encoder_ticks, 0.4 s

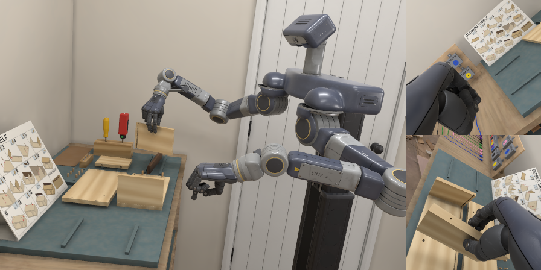R joints 56 73 -55 73 91 -94 -50, 531 -308 278, 0 1 -100, 47 88 0, 10, tips 15 33 124, 23 58 126, 6 58 125, -10 43 56, -22 42 51. L joints 105 74 -93 121 82 -34 -8, 443 310 256, 39 -14 -91, -86 31 -42, 0, tips 21 -44 80, 18 -48 125, 6 -44 74, -10 -40 66, -22 -39 60. Torso joints 684. Base. Camera 615 1264 678, -17 -95 -25, -98 15 10
2683,2875,1428,2875,3084,983,1484,10,15,33,124,23,58,126,6,58,125,-10,43,56,-22,42,51,3247,2892,991,3421,2985,1659,1952,0,21,-44,80,18,-48,125,6,-44,74,-10,-40,66,-22,-39,60,684,0,0,2048

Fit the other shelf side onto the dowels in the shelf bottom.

2668,2935,1429,2637,3137,857,1149,0,18,50,119,22,47,122,6,52,122,-10,43,55,-22,42,51,3248,2891,991,3421,2986,1660,1951,0,21,-44,80,17,-48,124,6,-44,75,-10,-40,66,-22,-39,60,684,0,0,2048
